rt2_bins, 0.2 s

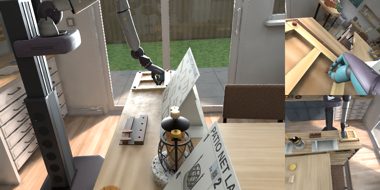R 581 127 18, 1 0 -100, 100 -2 1, 0, tips 16 40 123, 16 54 125, 6 44 69, -10 41 62, -21 40 56. Base. Camera 518 -1178 552, -3 91 -42, 100 0 -7

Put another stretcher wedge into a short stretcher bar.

0 123 130 128 126 129 126 255 128 128 128 128 128 128 128 128 128 128 128 128 128 128 128 128 128 128
